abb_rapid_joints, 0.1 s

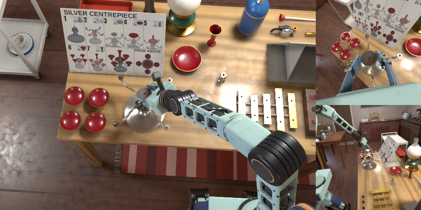R joints -39 18 3 117 21 8 -27, 454 406 226, 41 46 -79, 76 -65 1, 56. Torso joints 340. Base. Camera -19 340 1381, 35 1 -94, 5 -100 1
MoveAbsJ [-39.0,17.7,3.3,116.7,21.0,8.5,-27.4], vmax, fine, tool0;
g_MoveTo 56.1;
Set_torso [340.0];
Set_base [0.0,0.0,0.0];

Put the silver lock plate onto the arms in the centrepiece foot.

MoveAbsJ [-39.1,17.7,3.1,116.5,20.9,8.9,-27.3], vmax, fine, tool0;
g_MoveTo 42.9;
Set_base [0.0,0.2,0.0];
